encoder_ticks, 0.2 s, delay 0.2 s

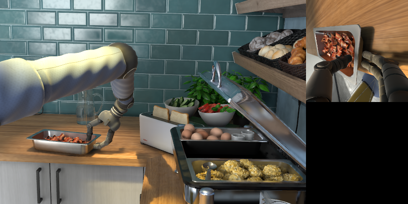R joints 99 -16 -132 51 -15 56 -110, 823 426 56, -34 50 -80, 45 -66 -61, 28, tips 0 -26 177, 15 24 178, -15 24 178. Torso joints 738. Camera -125 -1016 612, 66 72 -21, 74 -67 2
3170,1870,548,2629,1875,2684,797,28,0,-26,177,15,24,178,-15,24,178,738

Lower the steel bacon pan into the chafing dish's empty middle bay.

3162,1866,543,2624,1877,2679,796,28,0,-26,176,15,24,178,-15,24,178,737
